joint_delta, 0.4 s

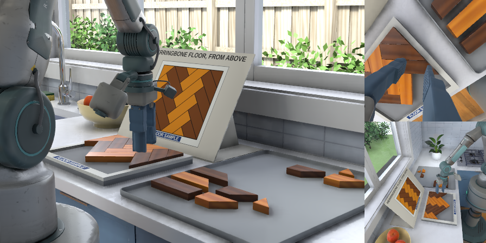R joints -38 21 119 2 39 -96, 393 292 66, 1 4 -100, -73 -68 -4, 44. Torso joints 196. Base. Camera -115 -853 379, 47 86 -20, 88 -48 -1

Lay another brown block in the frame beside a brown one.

R633511483487522588500 B500500500
